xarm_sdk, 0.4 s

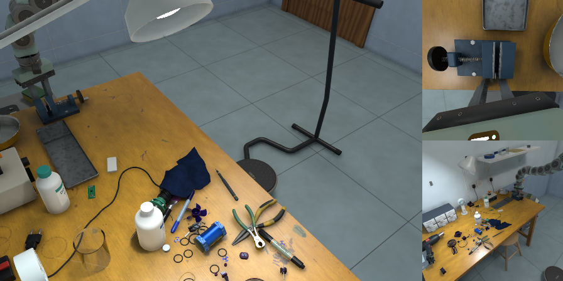R 655 -17 12, 0 0 -100, 96 27 0, 30. Base. Camera 754 1118 749, -42 -61 -67, -83 56 1
arm.set_servo_cartesian([654.8, -17.2, 12.1, 179.8, -0.2, 105.5])
arm.set_gripper_position(228)
base.move(0.0, 0.0, 0.0)

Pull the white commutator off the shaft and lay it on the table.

arm.set_servo_cartesian([654.7, -16.8, 64.4, 178.7, 0.9, 105.6])
arm.set_gripper_position(229)
